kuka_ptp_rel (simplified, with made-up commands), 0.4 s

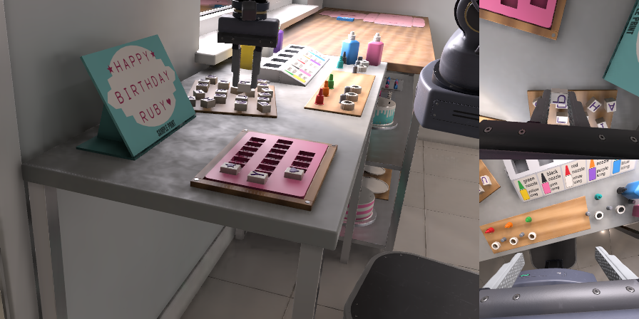R joints -27 13 4 105 -19 73 38, 365 -96 270, 0 0 -100, 0 -100 0, 110. L joints -3 34 -31 97 -2 44 89, 456 368 79, 0 0 -100, 94 35 0, 25. Torso joints 491. Camera 16 1236 322, 42 -82 -39, -88 -48 6

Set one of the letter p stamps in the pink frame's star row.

L: PTP_REL {A1 13.12, A2 -4.06, A3 1.01, A4 -0.67, A5 -0.07, A6 0.17, A7 -17.55}
L: GRIP(16.0)
